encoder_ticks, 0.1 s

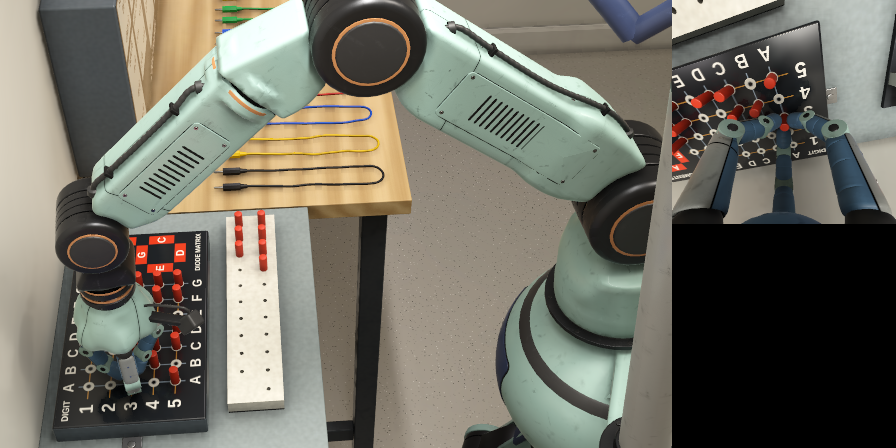R joints -25 39 89 -4 46 -39, 494 235 53, -1 0 -100, 40 92 0, 8, tips 0 -12 145, 11 6 146, -10 5 146. Torso joints 288. Base. Camera 57 838 1036, 20 -67 -72, -96 -29 1
1767,2496,3056,2004,2572,1599,8,0,-12,145,11,6,146,-10,5,146,288,0,0,2048

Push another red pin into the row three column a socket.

1767,2486,3055,2005,2583,1599,11,0,-13,145,12,7,145,-12,7,145,288,0,0,2048
